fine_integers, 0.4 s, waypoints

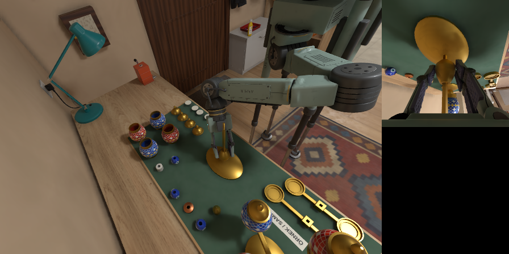R 656 59 82, 29 46 -84, -85 53 0, 44. Base. Camera 926 312 664, -34 -57 -75, -76 63 -14
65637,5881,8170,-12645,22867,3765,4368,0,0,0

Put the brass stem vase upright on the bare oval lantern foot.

65670,5908,5920,-12655,22878,3747,3459,66,15,-1
